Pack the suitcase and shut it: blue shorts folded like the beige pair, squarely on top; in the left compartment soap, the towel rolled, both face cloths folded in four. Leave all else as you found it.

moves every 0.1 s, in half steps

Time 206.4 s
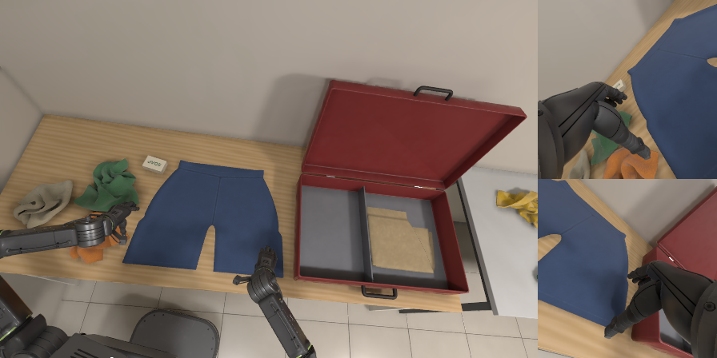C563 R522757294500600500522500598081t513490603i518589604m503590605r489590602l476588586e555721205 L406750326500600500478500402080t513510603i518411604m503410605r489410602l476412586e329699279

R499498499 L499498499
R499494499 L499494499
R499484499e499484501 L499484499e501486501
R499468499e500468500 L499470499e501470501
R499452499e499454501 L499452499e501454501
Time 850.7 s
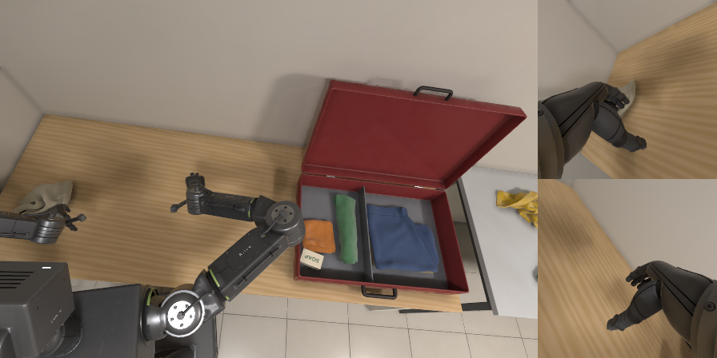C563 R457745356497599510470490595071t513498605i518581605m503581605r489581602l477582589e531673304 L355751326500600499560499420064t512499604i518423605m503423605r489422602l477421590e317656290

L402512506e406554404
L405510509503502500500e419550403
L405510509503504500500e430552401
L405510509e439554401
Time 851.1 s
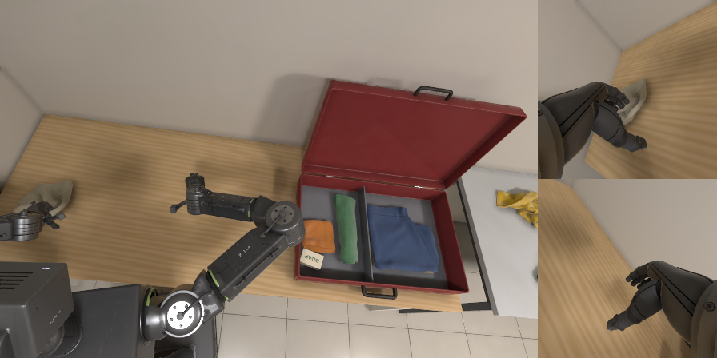C563 R457745356497599510470490595071t513498605i518581605m503581605r489581602l477582589e531673304 L339753328501600500558499419064t512499604i518423605m503423605r489422602l477421590e302665275

L403510507e450556405
L403510507501502501500e460558409
L408510506501504501500e468550415
L415512502501506501500e479546430
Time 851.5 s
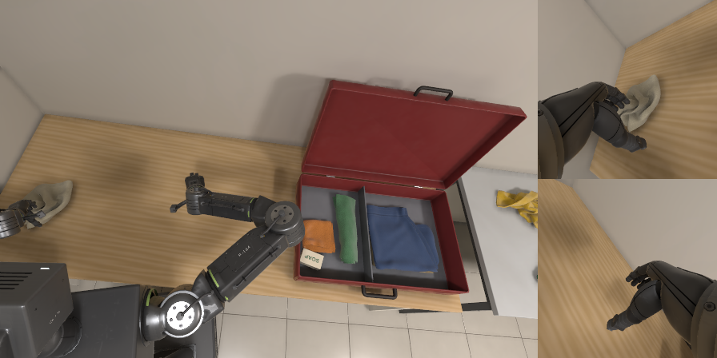C563 R457745356497599510470490595071t513498605i518581605m503581605r489581602l477582589e531673304 L324755329500600500556500417064t512499604i518423605m503423605r489422602l477421590e295674259

L421514500501508501500e485536440
L427516497500508500500e487532447
L432516497500510500500e491526454
L434516496500510500500e496522460
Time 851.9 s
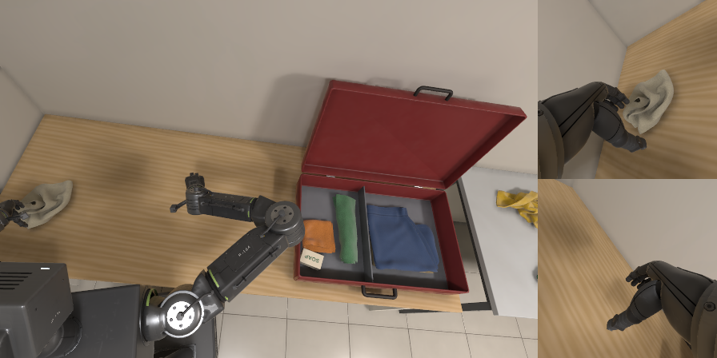C563 R457745356497599510470490595071t513498605i518581605m503581605r489581602l477582589e531673304 L312757329500600499552499415064t512499604i518423605m503423605r489422602l477421590e293679250

L436516496503510500500e499518466
L435516495503508500500e498516469
Re500502503 L435516495501508501500e498514474
L435518495501510501500e499512479
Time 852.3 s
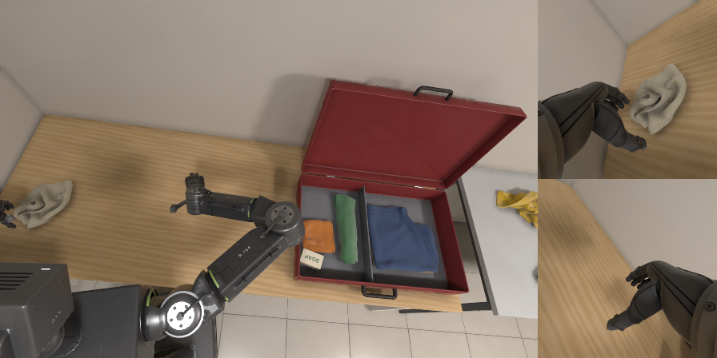C563 R457745356497599510470490595071t513498605i518581605m503581605r489581602l477582589e531674304 L302760329500600500548500412064t512499604i518423605m503423605r489422602l477421590e292682244

L439516496501510501500
L456510497
hold
L492500497
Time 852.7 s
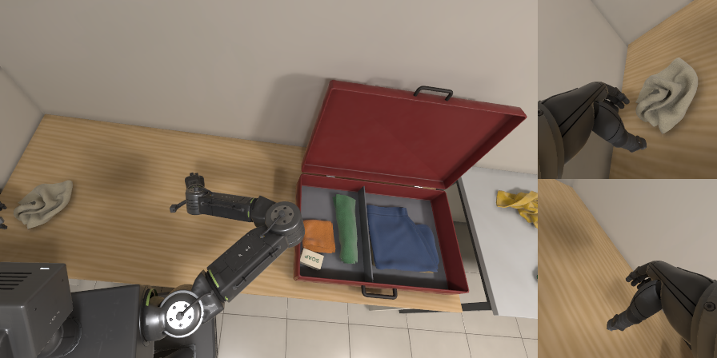C563 R457745356497599510470490595071t513498605i518581605m503581605r489581602l477582589e531674304 L295762329500600500544500410064t512499604i518423605m503423605r489422602l477421590e292683242

hold
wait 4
L504498499
hold
hold
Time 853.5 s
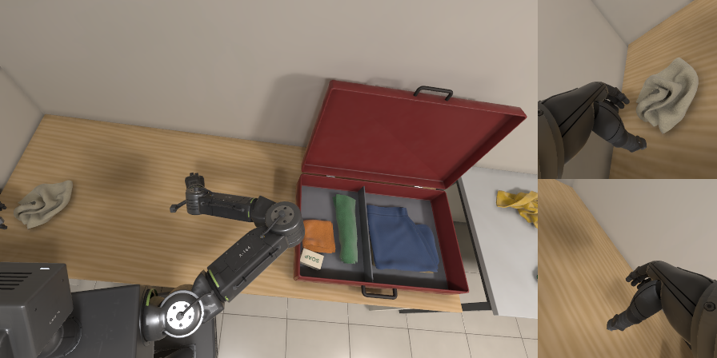C563 R457745356497599510470490595071t513498605i518581605m503581605r489581602l477582589e531674304 L295762329500600500545500410064t512499604i518423605m503423605r489422602l477421590e292683242

hold
hold
L494504517500492500500t500494500i500506500m500505500r500505500l500509502
L483510535500482500500r500510500
L478514550500474500500t500494500m500505500
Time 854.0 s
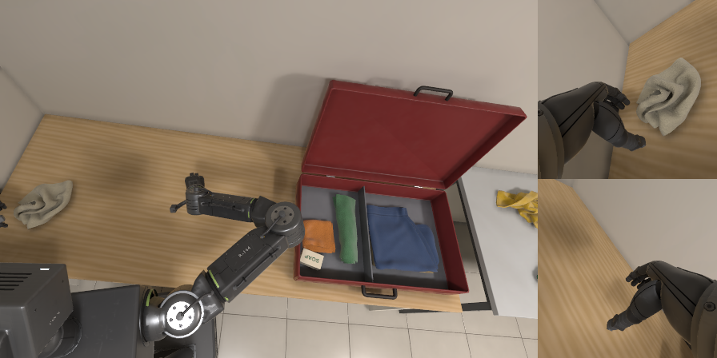C563 R457744356497599510470489595071t513498605i518581605m503581605r489581602l477582589e531674304 L294763331500600500548500412056t512496604i518427605m503426605r489426602l477428592e292683245

L475516556500472500500t500494500i500505500m500505500r500504500
L474516557500470500500t500499500i500501500m500501500r500502500
L474516557500472500500t501491500i500505500m500502500
L475514556501470501500t500498500i500502500m500502500
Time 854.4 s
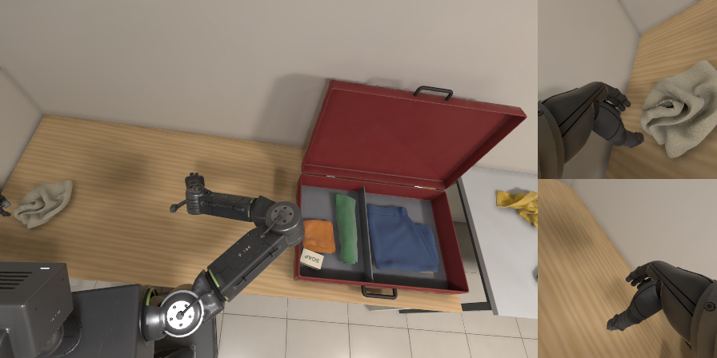C563 R457745356497599510470490595071t513498605i518581605m503581605r489581602l477582589e531674304 L289766340501600500561499421049t513491604i518430605m504429605r489431602l477430592e294684256

L475514556501470501500t501490500i500505500m500503500
L474514557500470503500t500501500i500501500
L474516557500472503500i500499500
L474516557501472501500i500498500
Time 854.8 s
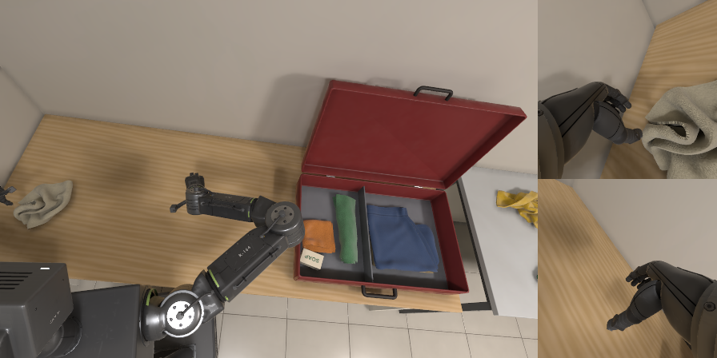C563 R457745356497599510470490595071t513498605i518581605m503581605r489581602l477582589e531674304 L285769350501600500573499432041t513487604i518434605m504432606r489432602l477430592e298686268

L475516553501472501500i500499500
L483510538501480501500
L491504519
hold
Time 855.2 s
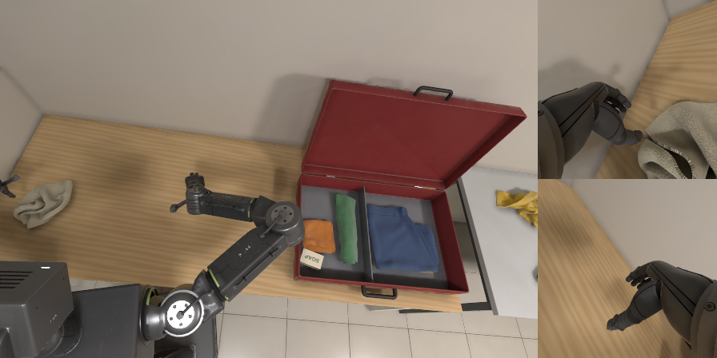C563 R457745356497599510470490595071t513498605i518581605m503581605r489581602l477582589e531674304 L282771357501600500581500441044t513489604i518432605m504432606r489432602l477430592e302689277

hold
hold
hold
L501510504500496500500t500495500i500505500m500505500r500505500l500503500
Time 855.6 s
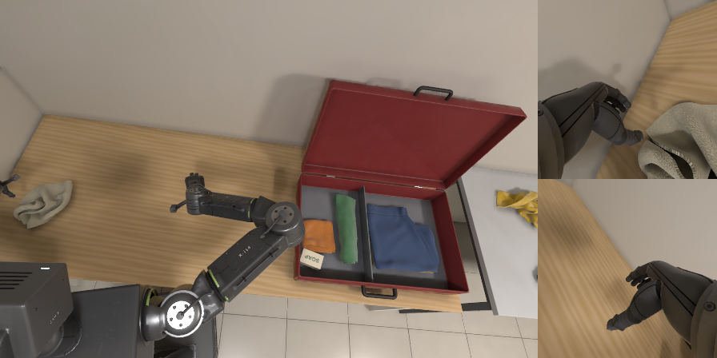C563 R457745356497599510470490595071t513498605i518581605m503581605r489581602l477582589e531674304 L282771357500600500581500442044t513489604i518432605m504432606r489432602l477430592e303689277

L504522510500494500500e519512526
L505532514501492501500i500505500m500505500r500505500l500503500e525520536
L504534516501492501500t500497500i500501500m500501500r500503500l500504500
L504536516501490501500t501487498i500507499m500504499
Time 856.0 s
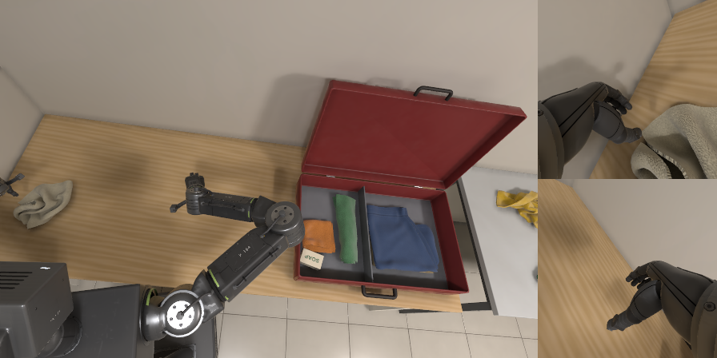C563 R457745356497599510470490595071t513498605i518581605m503581605r489581602l477582589e531674304 L282776359500600500583500445034t513484604i518437605m504437606r490437603l477434592e306691281

L504536516501490501500t500499500i500501500m500501500
L504536516501490501500t500489498i500507499m500505499
L504534513501492501500t499505501i500498500m500499500
L505532509501494501500m500499500
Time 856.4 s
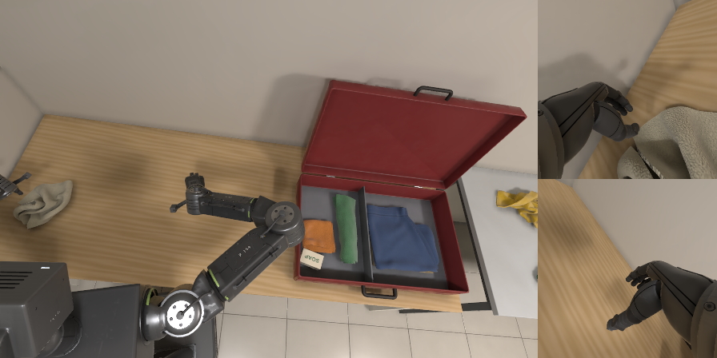C563 R457745356497599510470490595071t513498605i518581605m503581605r489581602l477582589e531674304 L282782362500600500586501449022t513476603i518442605m504441605r490438603l477436592e311697286

L507530505
L506530500
L504528496
L504526496
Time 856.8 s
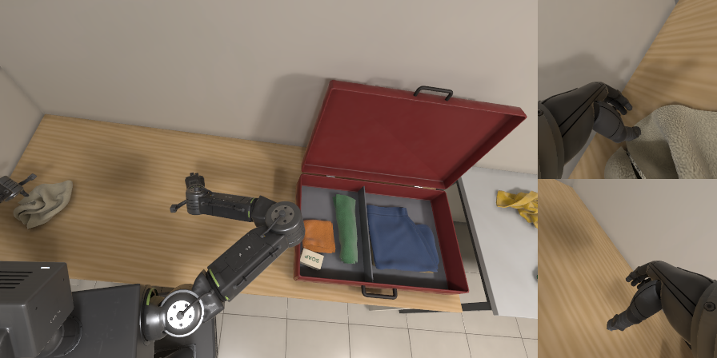C563 R457745356497599510470490595071t513498605i518581605m503581605r489581602l477582589e531674304 L283787363499600501587501451031t512482605i518439605m504439605r490438603l477436592e314701288

L504522496
L504520496
L504518496
L504514496
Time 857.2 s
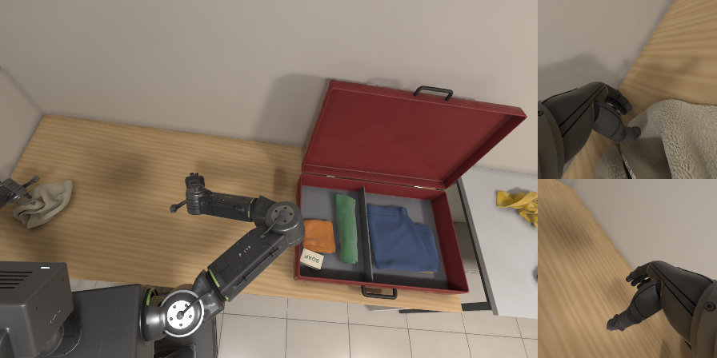C563 R457745356497599510470490595071t513498605i518581605m503581605r489581602l477582589e531674304 L284791363499600501587501450031t512482605i518439605m504439605r490438603l477436592e316703289

L504512496
L503510497
L503508497
L503506497
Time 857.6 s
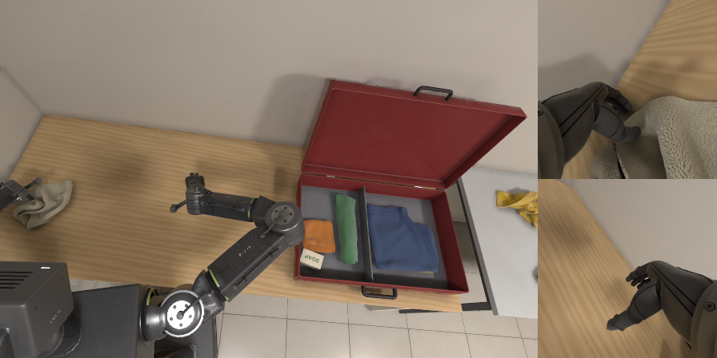C563 R457745356497599510470490595071t513498605i518581605m503581605r489581602l477582589e531674304 L284793362499600501587501451031t512482605i518439605m504439605r490438603l477436592e317705289

hold
hold
hold
Lt501500500i500499500r500504500l500504500
Lt501492499i500503500m500502500r500506500l500506500
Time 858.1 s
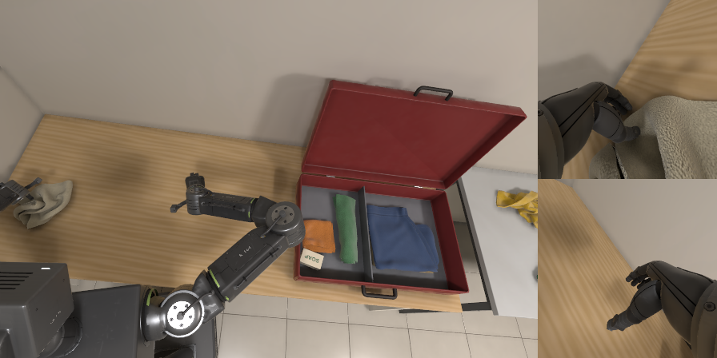C563 R457745356497599510470490595071t513498605i518581605m503581605r489581602l477582589e531674304 L284793362499600501587501451030t512481604i518439605m504439605r490438603l477437592e317705289

Lt501499500i500501500r500502500l500500499
Lt501494499i500502500r500503500l500502500
Lt502483495i500508498m500505498r500502500l500502500
Lt501499500i500500501m500501500r500501500l500502500
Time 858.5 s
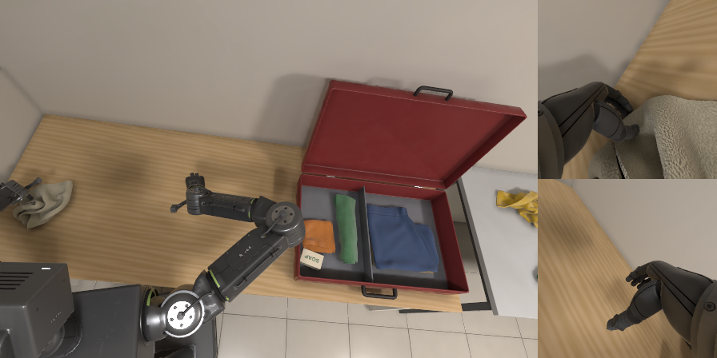C563 R457745356497599510470490595071t513498605i518581605m503581605r489581602l477582589e531674304 L284793362499600501587501451021t512476603i518442605m504441605r490443603l477440592e317705289

Lt501492498i500504499m500503499r500502500l500503500
Lt502486495i500509498m500505499r500503500l500503500
Lt503477490i499515495m500508498
Lt502481491i499512496r500503500l500503500
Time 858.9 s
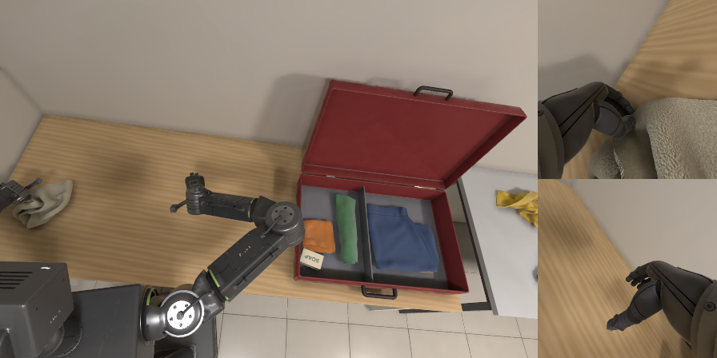C563 R457745356497599510470490595071t513498605i518581605m503581605r489581602l477582589e531674304 L284793362499600501587501450002t514462600i518449603m504447603r490446603l477444592e317706289

Lt502485493i499511497m500506499r500503500l500503500
Lt502487494r500503500l500504500
Lt502485492i500512496m500506498r500503500
Lt502485493m500507498r500503500l500503500
Lt503483491i500513495m500508498r500503500l500503500
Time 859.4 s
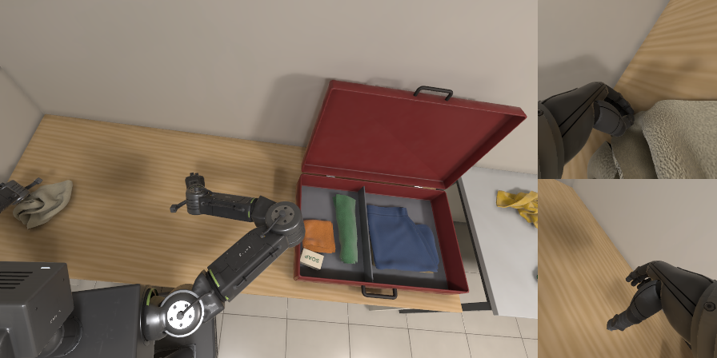C563 R457745356497599510470490595071t513498605i518581605m503581605r489581602l477582589e531674304 L284793362499600501587501450000t514461600i517449604m503449604r490450603l476449592e317706289

Li500514495
Lt503482490m501508497r500502500
Li499515495m501508497r500502500l500502500
hold
Lt502481490i498515494m501508497
Li499516494m501509497r500501500l500501500
Lt502480489m501509496r500502500
Ll500502500
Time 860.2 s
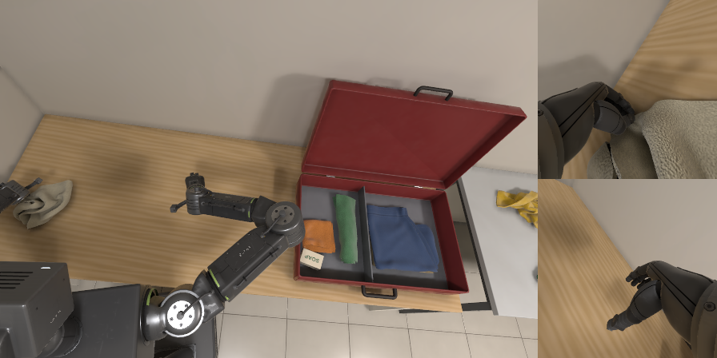C563 R457745356497599510470490595071t513498605i518581605m503581605r489581602l477582589e531674304 L284793362499600501587501450000t515461601i518450605m504450605r490455603l476453592e317705289

Lt502479488i499517493
Lm500510495
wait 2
L503490497m501510496r500501500
L504480496500502500500
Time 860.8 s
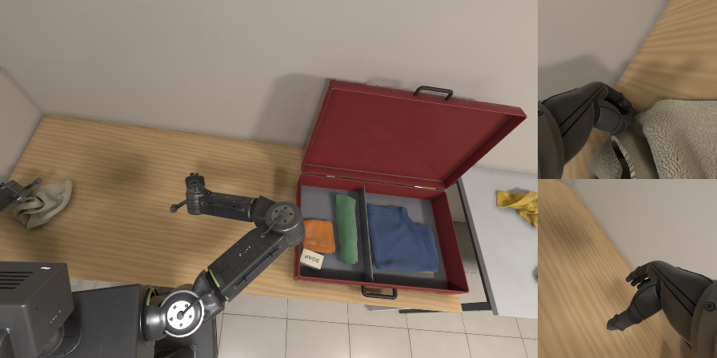C563 R457745356497599510470490595071t513498605i518581605m503581605r489581602l477582589e531674304 L284793362499600501587501450000t515460601i520450605m503451605r490456603l476454592e317705289

L507472496499504499500
L507468496i497517493e485470495
L509466495499504499500l500501500
L509464495499504499500t502479488
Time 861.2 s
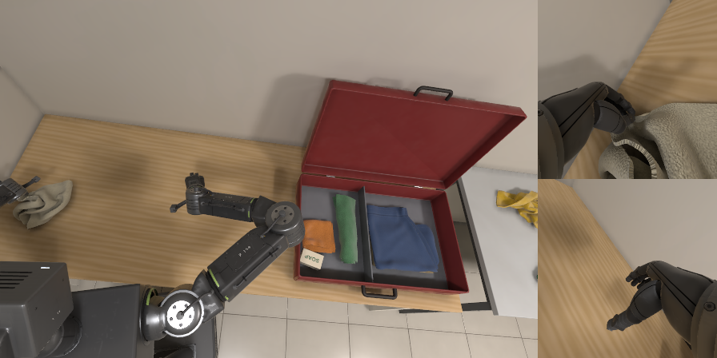C563 R457745356497599510470490595071t513498605i518581605m503581605r489581602l477582589e531674304 L285788362499600500586501449000t515460601i518451605m504451606r490456603l476455592e314701288

L512462495499506499500
L513460496499510499500t502479488m500510495
L513456493500510500500r500501500
L514454492500512500500i498518492
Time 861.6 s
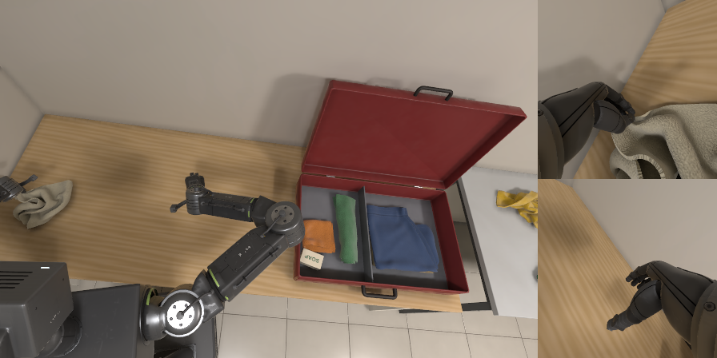C563 R457745356497599510470490595071t513498605i518581605m503581605r489581602l477582589e531674304 L287782362500600500583500445000t514460601i518450605m503451606r490457603l476455592e310696286

L514452492501510499500
L517452492501510499500
L519452494500510497500
L516454494500510500500t500485491m501505498
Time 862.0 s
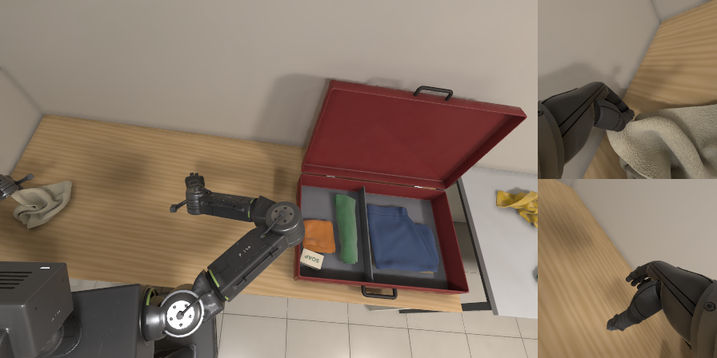C563 R457745356497599510470490595071t513498605i518581605m503581605r489581602l477582589e531674304 L290774361500600501580500440000t517455599i514453604m503457603r490457603l476455592e306691282

L512466495
L506480497500506500500t499484490l500501500
Lr500501500
hold
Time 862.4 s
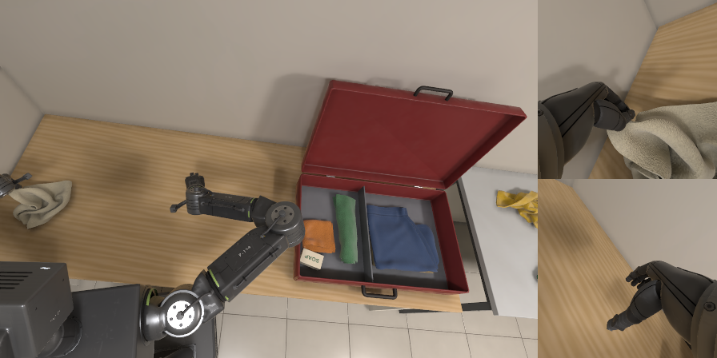C563 R457745356497599510470490595071t513498605i518581605m503581605r489581602l477582589e531674304 L291771360500600500578500437000t518455600i513452605m504459602r490458603l476456592e304689280

hold
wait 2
R509498492500498500500i500499500r500498500l500498501 L516478494501506501500e495484494
R516498488t500508501i500495501m500497500 L530460491501512501500e488474484
R525496483500496500500t500501500i500498500m500498500l500499500 L543442488503518503500i503517493e483464475
